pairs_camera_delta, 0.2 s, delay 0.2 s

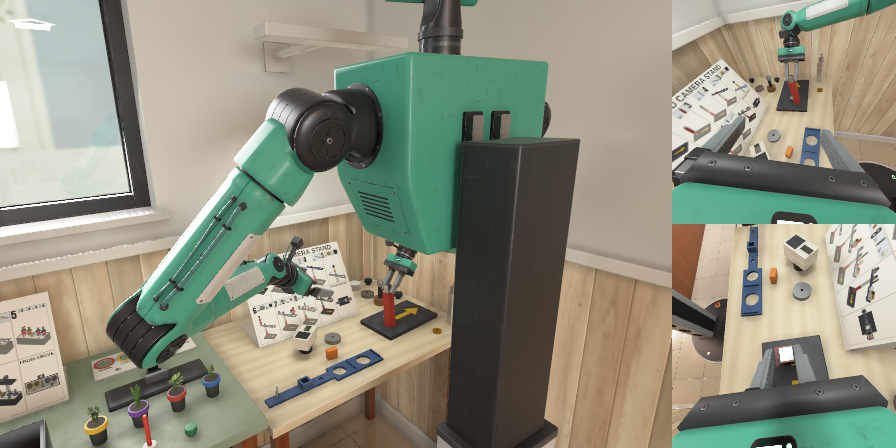R 190 232 1446, -45 88 -16, -64 -20 74, 28. L -59 165 1154, 54 25 81, 67 46 -58, 110. Base. Camera 766, -3 -96 -26

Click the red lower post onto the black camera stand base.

R: position x=+3 y=+3 z=-1 rotation rx=+0.7 ry=+0.0 rz=-0.2 grip=-28 | L: position x=+0 y=+0 z=+0 | base forward=+0 left=+0 turn_left=+0.0
